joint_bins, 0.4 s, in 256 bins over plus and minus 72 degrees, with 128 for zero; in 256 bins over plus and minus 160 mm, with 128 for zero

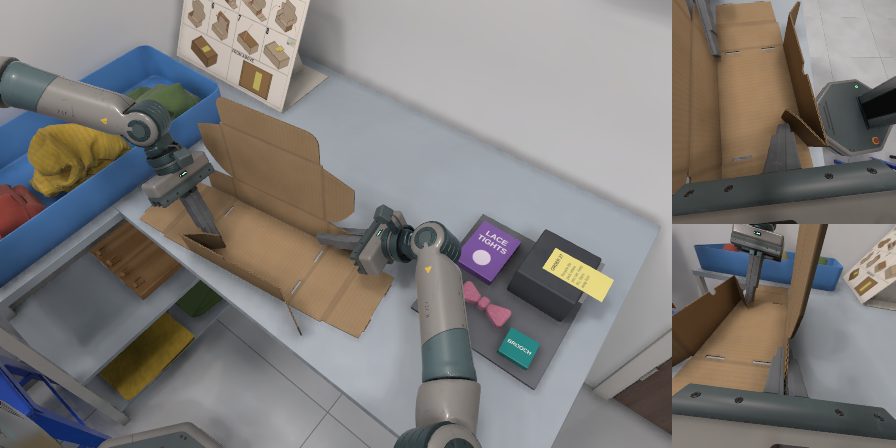R joints 59 37 -58 77 -61 68 -68, 678 -97 20, -5 87 -49, 100 4 -3, 3. L joints 101 40 -113 107 -64 52 -36, 552 96 27, -12 -46 -88, -99 3 12, 0. Torso joints 567. Base. Camera 230 -439 828, 49 34 -81, 54 -84 -3

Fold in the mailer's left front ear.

128 128 128 128 128 128 128 0 130 127 125 133 126 124 133 1 127 128 128 128
